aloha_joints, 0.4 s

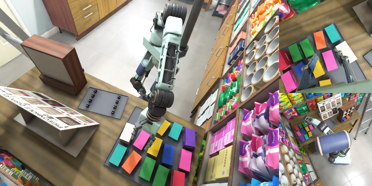R joints -55 54 -5 66 -10 43 37, 513 534 955, 34 13 -93, 37 -93 0, 67. Torso joints 397. Base. Camera 669 684 1656, -35 -46 -82, -85 52 7
[-0.957, 0.934, -0.091, 1.153, -0.172, 0.746, 0.645, 0.49, 0.397, 0.000, 0.000, 0.000]

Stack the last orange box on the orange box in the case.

[-0.962, 1.015, -0.096, 1.028, -0.171, 0.774, 0.661, 0.49, 0.397, 0.000, 0.000, 0.000]
